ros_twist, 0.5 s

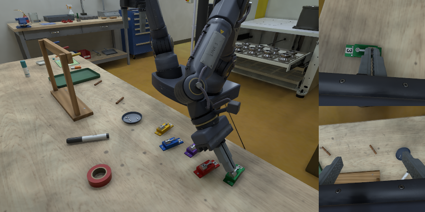R 377 -16 309, 0 0 -100, 0 100 0, 110. L 472 537 40, -7 62 -78, 99 11 0, 3. Camera 843 700 434, -55 -66 -50, -77 64 -1

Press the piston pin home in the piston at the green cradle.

right_twist: {linear: {x: 0.000, y: -0.001, z: 0.000}, angular: {x: 0.00, y: 0.00, z: 0.00}}
right_gripper: {position: 0.110}
left_twist: {linear: {x: 0.000, y: 0.000, z: 0.001}, angular: {x: 0.00, y: 0.00, z: 0.00}}
left_gripper: {position: 0.004}
